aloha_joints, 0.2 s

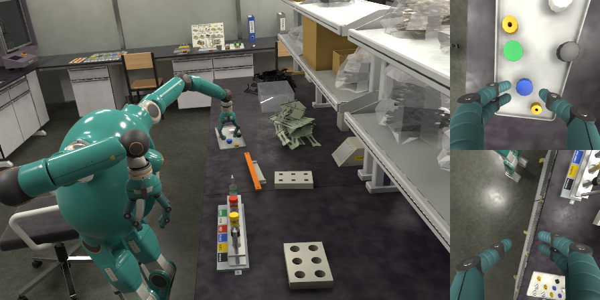R joints 81 104 -50 114 112 -100 3, 360 -398 1100, 0 0 -100, 85 53 0, 42, tips 0 -30 146, 12 29 146, -12 29 147. L joints 40 103 -83 54 -39 59 -25, 222 780 850, 0 0 -100, 89 46 0, 45, tips 0 31 145, 12 -30 147, -12 -30 146. Torso joints 470. Base. Camera 851 -1170 1702, -29 86 -42, 96 28 -8
[0.690, 1.806, -1.453, 0.947, -0.684, 1.028, -0.444, 0.35, 0.000, 0.031, 0.145, 0.012, -0.030, 0.147, -0.012, -0.030, 0.146, 1.413, 1.815, -0.869, 1.982, 1.949, -1.739, 0.047, 0.33, 0.000, -0.030, 0.146, 0.012, 0.029, 0.146, -0.012, 0.029, 0.147, 0.470, 0.000, 0.000, 0.000]

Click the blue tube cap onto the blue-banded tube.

[0.684, 1.797, -1.453, 0.943, -0.684, 1.020, -0.442, 0.36, 0.000, 0.031, 0.145, 0.012, -0.031, 0.147, -0.012, -0.030, 0.146, 1.413, 1.814, -0.870, 1.982, 1.949, -1.739, 0.048, 0.33, 0.000, -0.029, 0.145, 0.012, 0.029, 0.146, -0.012, 0.029, 0.147, 0.470, 0.000, 0.000, 0.000]
